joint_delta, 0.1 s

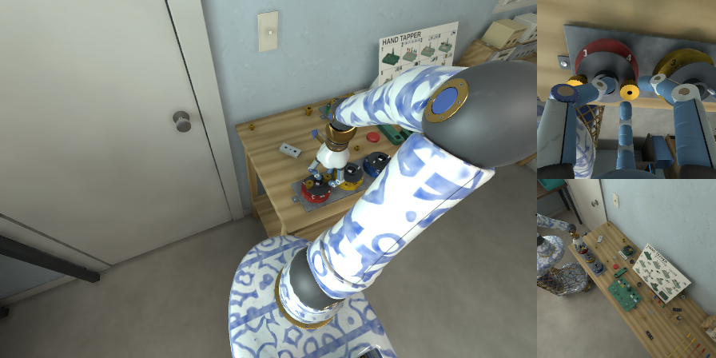R joints 91 19 62 128 -28 46 102, 333 -211 81, -1 -4 -100, -37 -93 4, 33, tips 0 -24 146, 22 12 146, -22 11 146. Torso joints 522. Base. Head -22 55. Camera 7 124 676, 53 -21 -82, -37 -93 0

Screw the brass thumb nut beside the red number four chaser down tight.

R563523574510457503259502t500499500i500500500m500502500
